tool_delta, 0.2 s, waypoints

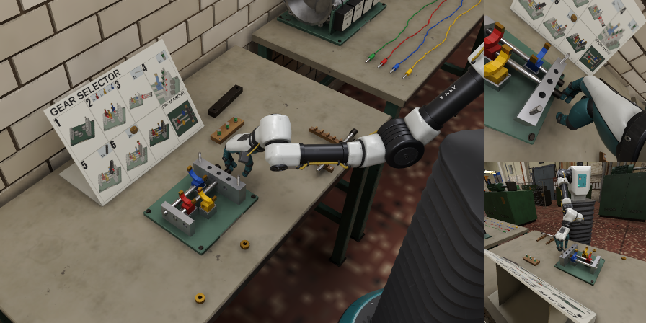R 1 1046 981, 1 100 0, -78 1 62, 28, tips 15 25 124, 24 68 125, 6 69 125, -10 40 66, -22 39 59. Base. Camera 1954, 1 72 69, 100 -1 0

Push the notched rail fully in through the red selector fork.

R508501500500500500499t500500500i501501500m500500500r500500499l500500500 B500500500
